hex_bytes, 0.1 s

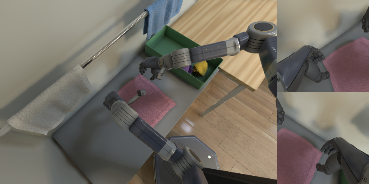R 29 682 389, -12 99 -9, -78 -4 63, 42, tips 15 18 124, 21 75 125, 4 75 125, -13 76 122, -28 78 109. L -107 683 241, 8 99 13, 69 4 -72, 42, tips 15 -19 124, 21 -75 125, 4 -76 125, -12 -76 122, -28 -77 109. Camera 775, -2 92 40, 100 3 0

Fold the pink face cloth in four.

8148438127FD7EC7968FD80080080080080080080080080080080080080080080080C7C181180C7ED86A8FC800800800800800800800800800800800800800800800
